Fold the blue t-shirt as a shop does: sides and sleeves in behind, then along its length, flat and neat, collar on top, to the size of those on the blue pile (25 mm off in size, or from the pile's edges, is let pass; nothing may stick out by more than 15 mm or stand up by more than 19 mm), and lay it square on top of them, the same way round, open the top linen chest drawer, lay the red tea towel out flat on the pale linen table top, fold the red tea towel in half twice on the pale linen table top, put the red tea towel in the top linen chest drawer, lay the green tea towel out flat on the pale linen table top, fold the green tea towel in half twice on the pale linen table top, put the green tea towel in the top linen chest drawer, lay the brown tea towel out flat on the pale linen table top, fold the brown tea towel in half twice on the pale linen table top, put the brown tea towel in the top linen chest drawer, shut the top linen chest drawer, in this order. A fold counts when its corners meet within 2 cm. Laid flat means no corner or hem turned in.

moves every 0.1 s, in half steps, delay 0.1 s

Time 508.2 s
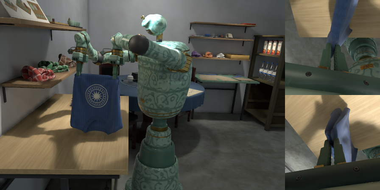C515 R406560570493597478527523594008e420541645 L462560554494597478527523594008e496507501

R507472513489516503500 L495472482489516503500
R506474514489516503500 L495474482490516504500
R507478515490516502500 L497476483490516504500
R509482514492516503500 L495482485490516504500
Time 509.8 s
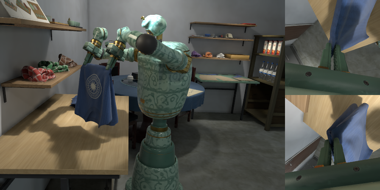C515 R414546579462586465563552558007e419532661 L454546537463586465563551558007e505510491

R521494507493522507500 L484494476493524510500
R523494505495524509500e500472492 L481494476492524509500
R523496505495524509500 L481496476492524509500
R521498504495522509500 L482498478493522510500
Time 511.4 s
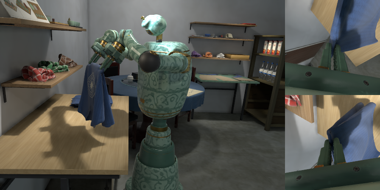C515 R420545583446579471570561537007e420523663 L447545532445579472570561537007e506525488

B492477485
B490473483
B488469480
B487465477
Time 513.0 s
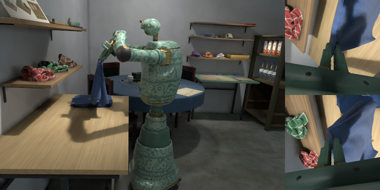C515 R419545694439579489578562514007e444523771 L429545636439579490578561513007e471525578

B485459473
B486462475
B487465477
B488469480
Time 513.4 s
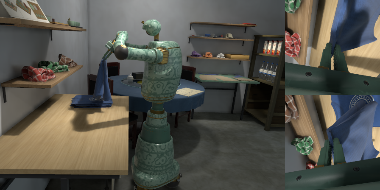C515 R424545721439579494578562507007e454523795 L429545663439579494579561507007e467525601

B490474483
B492479486
B495484489
B496488493
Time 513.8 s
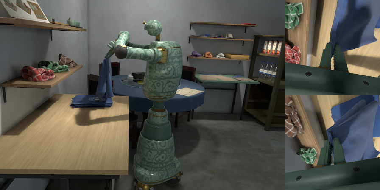C515 R428545738438579497579562504007e461523809 L431545679439579497579562503007e465525613

B498493496
hold
hold
hold
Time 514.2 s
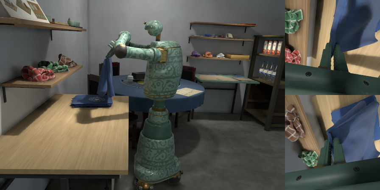C515 R429545741438579498579562503007e462523811 L431545683438579498579562502007e465525616

hold
hold
hold
hold
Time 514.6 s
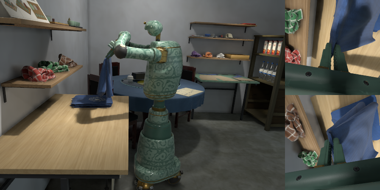C515 R429545741438579498579562503007e462523811 L431545683439579498579562502007e465525616

hold
hold
hold
hold
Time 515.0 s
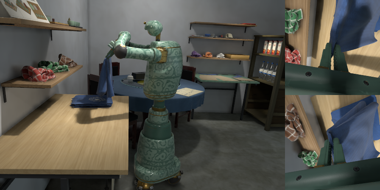C515 R429545741438579498579562503007e462523811 L431545683439579498579562502007e465525616

hold
hold
hold
hold
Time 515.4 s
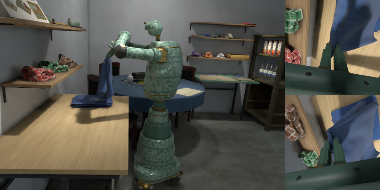C515 R429545741438579498579562503007e462523811 L431545683439579498579562502007e465525616

hold
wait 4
R507500510500498500500 L514500508500496500500
R513502518500494500500 L527502518500492500500
R516504524500492500500 L535502525500492500500
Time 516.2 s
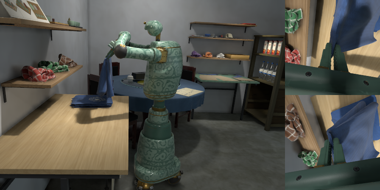C515 R430545742439579497579561504007e464524813 L432545683439579497579562504007e465522617

R516504524500492500500 L535504525500492500500
R516504521500492500500 L536504523500492500500
R515504519500492500500 L535504522500492500500
R516504521500492500500 L533504523500492500500
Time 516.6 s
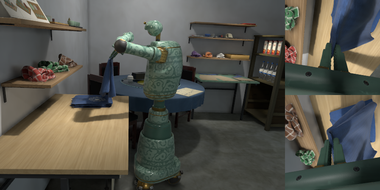C515 R433546747439579493578561509007e467527819 L439546689439579493578562509007e464513623

R516504521500492500500 L533502523500492500500
R516504521500492500500 L533502523499492499500e500462538
R513502518500492500500 L532502522499492499500e500466538
R509502511500494500500 L520502514500494500500e499482524
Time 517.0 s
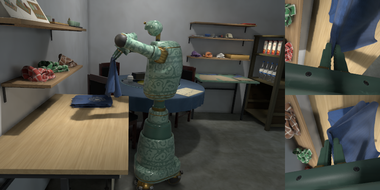C515 R436547751440579489578561514007e471530825 L446547694439579489578562514007e464505630

hold
hold
hold
R501498501
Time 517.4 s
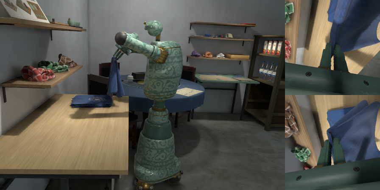C515 R436547752440579488577561515007e472531825 L448547695440579488577562515007e464504631

hold
L501498501
L501498501
hold
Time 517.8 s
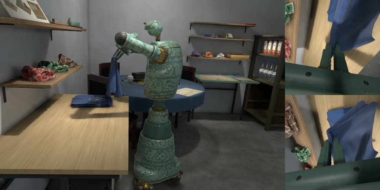C515 R437547752440579488577561515007e472531826 L448547695440579488577562515007e464504632

L501500501
hold
hold
hold
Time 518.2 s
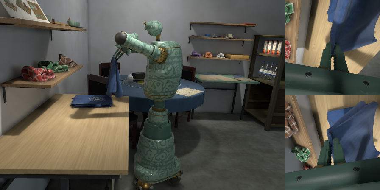C515 R437547752440579488577561515007e472531826 L448547695440579488577562515007e464504632

hold
hold
hold
hold
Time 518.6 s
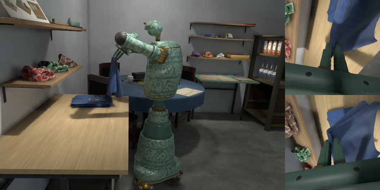C515 R437547752440579488577561515007e472531826 L448547695440579488577562515007e464504632

hold
hold
hold
hold
hold
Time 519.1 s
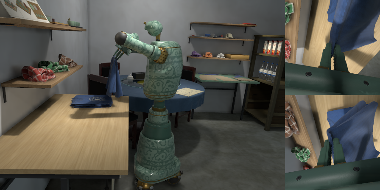C515 R437547752440579488577561515007e472531826 L448547695440579488577562515007e464504632

hold
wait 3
R403496480499500501500e466538457 L403496486
R307494460e434564410 L307494468501502501500
R271502454e429560386 L271504451501500499500
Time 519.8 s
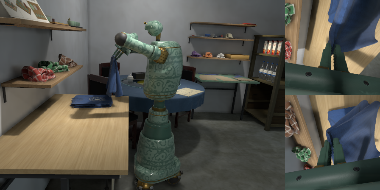C515 R425546750440579488577562515007e466537817 L436546694439579488577562515007e461518628

R298502460e442538387 L296506450
R332496470 L332498462e488580541
R355492475 L356496468
R406502483 L406506477
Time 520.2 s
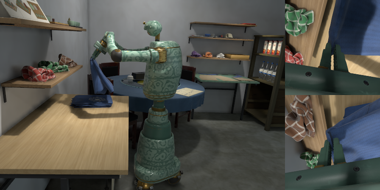C515 R383548742442580488579559515007e455540792 L395547685441580489579560516007e457536636

R472530492 L470534491499500504500
R520624505 L521626504
R547722512 L547722512
R543716510 L541718509
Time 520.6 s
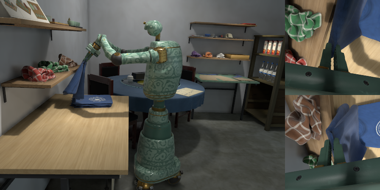C515 R379565741440579488578561515007e459556796 L390565684440579488578561515007e461552633

R527644504 L527646506
R514560500 L514562502
R511522500 L510522501
hold
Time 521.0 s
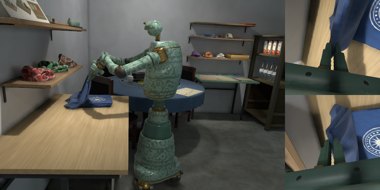C515 R384592741440579488577562516007e465566799 L395592685439579488577562515007e465563631

hold
hold
hold
hold
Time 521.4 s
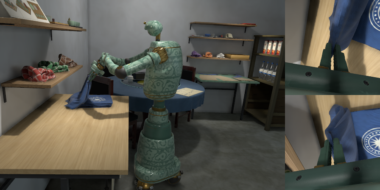C515 R384592742440579488577561515007e465566799 L395592685440579488577561515007e465563631

L501498499
R500500500
L501498499
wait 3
R511508503 L511508503
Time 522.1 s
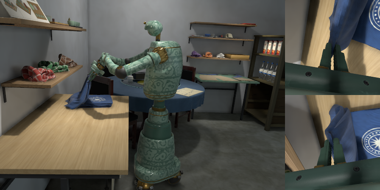C515 R384592742440579488577561515007e465566799 L395592685440579488577561515007e465563631

R523520505 L523520505
R530526506 L528526505
R528524505 L528526505
R528526505 L527526504
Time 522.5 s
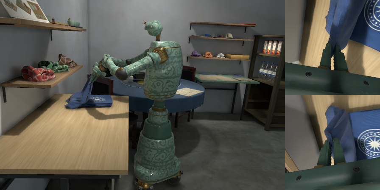C515 R389597743440579488577562515007e468569803 L400597686440579488577562515007e467566630

R528526505 L528526505
R528526505 L528526505
R527526506 L528526505
R528528505 L528528505
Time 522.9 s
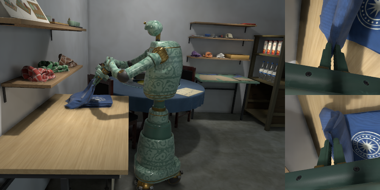C515 R395603744440579488577561515007e472572806 L406603687440579488577561515007e470570629

R527528504 L526526505
R527528504 L527528504
R527526506 L527528504
R528528505 L528528505
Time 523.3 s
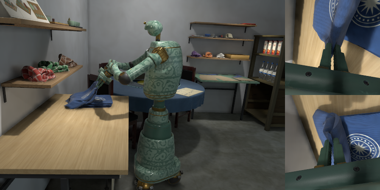C515 R400609745440579488577561515007e476576809 L412609688440579488577561515007e473574628

R528528505 L528528508
R528530505 L528530505
R527530506 L528530505499500501500
R530532506499500501500 L528530505
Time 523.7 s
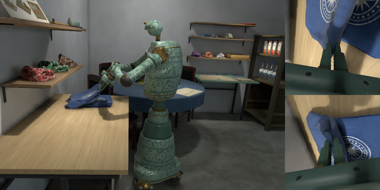C515 R406616746440579488577561516007e481578812 L418616689439579488577562515007e476578628

R531530505 L530530506
R528530505500500503500 L530532506500500503500
R528530505 L528530505
R528530505 L527530504
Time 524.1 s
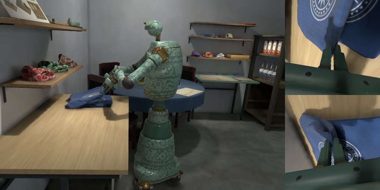C515 R412622747438578488576563515007e486581814 L424622690438578488576563515007e479582628

R527528504499500501500 L527530504499500501500
R526528505 L526528505
R524526506500500503500 L524524506500500503500
R523524505500500503500 L526524505500500503500
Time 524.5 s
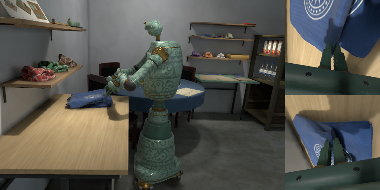C515 R418628748437577488575564515007e491584816 L429628691437577488575564515007e482585629

R524524504499500504500 L524524504500500503500
R523522502 L521524504500500503500e507508501
R521520504 L521522504e506506503
R520520505500502503500 L518518504499500504500
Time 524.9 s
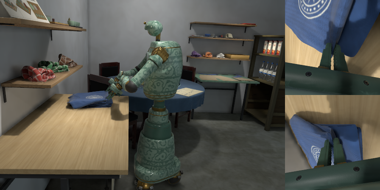C515 R422633749436576487574565515007e495585818 L433633692436576488574565515007e484587629

R518518504499500504500 L518518504
R513512501 L513510501
L506504500
hold
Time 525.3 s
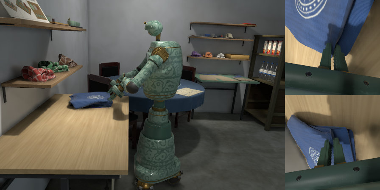C515 R425636750434574487573567515007e498586818 L436636693434574487573567515007e486589629

hold
hold
R480482498501500499500 L480484498
R459466494501500496500 L459468494500500497500
R449460490 L450460491501500496500
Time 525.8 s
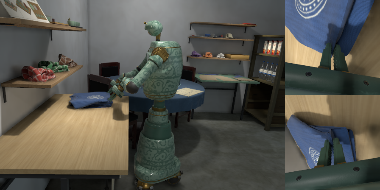C515 R422634749435575487573566515007e494585817 L433634692435575487573567514007e484587629

R450460491501502496500 L452458490503500494500
R457458493501502496500 L456456491501500496500
R462456494500500497500 L460456493500500497500e473470499
R464454494500500497500 L464456494500500497500
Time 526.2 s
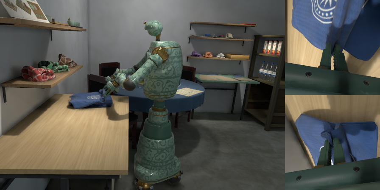C515 R412625747437577488576564515007e486582813 L423625690437577488576564515007e478581628

R467454494500500497500 L469454495500500497500
R473454494500500497500 L474454495500500497500
R480454495 L480454495
R487452496501500499500 L486452495501500499500
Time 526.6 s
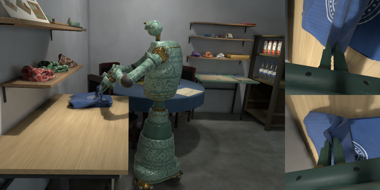C515 R405616746439578488577562515007e480578811 L417616689439578488577562515007e475577628

R493452496 L491452497
R497448497 L497450497
R501448499 L500448497
R506448500500502500500 L503446497500502500500
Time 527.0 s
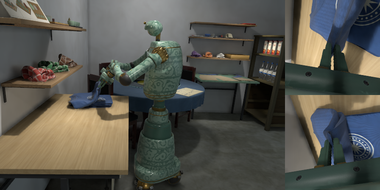C515 R404605745440579488577562516007e477575811 L415606688440579488577561515007e472573628

R508446497 L504444498
R510444498500502500500 L506444497500502500500
R511442500500504500500 L506442497500502500500
R513442498 L506442497499504501500
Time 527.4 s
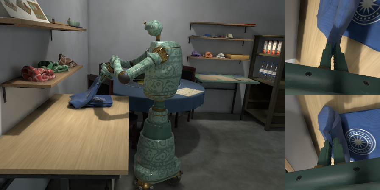C515 R405594745439579489577562514007e474570811 L415594688439579490578561514007e470569628

R513442498500504500500 L507442498
R514444500500504500500 L507444498499504499500
R517446500499504499500 L507444498499504499500
R517446500499506499500 L506444497500504500500
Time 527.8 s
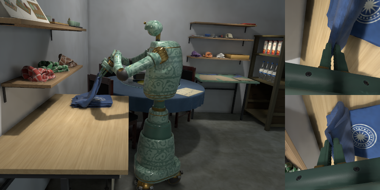C515 R408582745439578491578562512007e470565811 L417582687439579491578561512007e467563627

R516446498500506500500 L506446497500506500500
R517448497501506499500 L506448494500506500500
R521448495501508499500 L506448494500508500500
R524450495500510500500 L503450494500510500500
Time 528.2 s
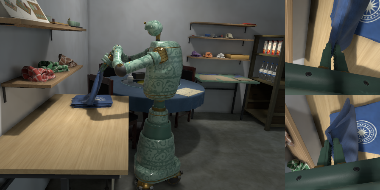C515 R411571744439579493578562509007e466557810 L418570686439579493578562509007e464555625

R527452495500512500500 L500450494500512500500
R531452494500514500500 L500450494500514500500
R534452493500518497500 L498452493500518500500
R534454493500520497500 L498454493500520500500
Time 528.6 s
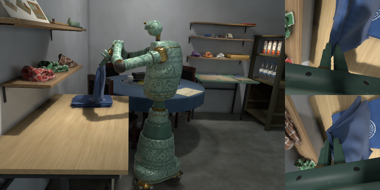C515 R417560743438578499578562501007e462544809 L417560685438579499579562501007e464549623

R535454492500520500500 L497454492500520500500e501490493
R539456490500520500500 L498454493500520500500e500492494
R538458492500520497500 L497456494500520500500e500492497
R525474494500514497500 L498472496
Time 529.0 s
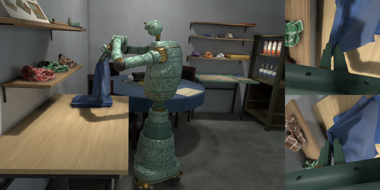C515 R424551741438578508578562490007e459525806 L417551684439579508578561489007e464547621

hold
R501500501
hold
L501498501
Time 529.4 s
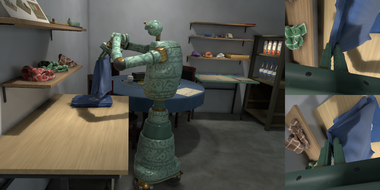C515 R426549741440579511578561486007e459522805 L416549683440579510578561487007e464547621

hold
R501498499
R501498499
L500498500500502500500
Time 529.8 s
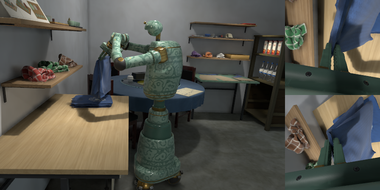C515 R426549741440579511578561486007e459522805 L416548684440579510578561487007e464547621

R501498499
hold
L503500500
hold
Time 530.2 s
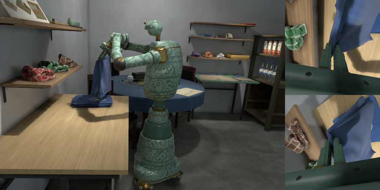C515 R426548741440579511578561486007e459522805 L416548684440579511578561487007e464547621

hold
hold
hold
hold
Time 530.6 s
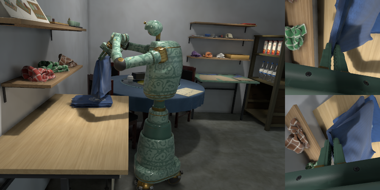C515 R426548741440579511578561486007e459522805 L416549684440579511578561487007e464547621

hold
hold
B499503498
B498506496
B496509494
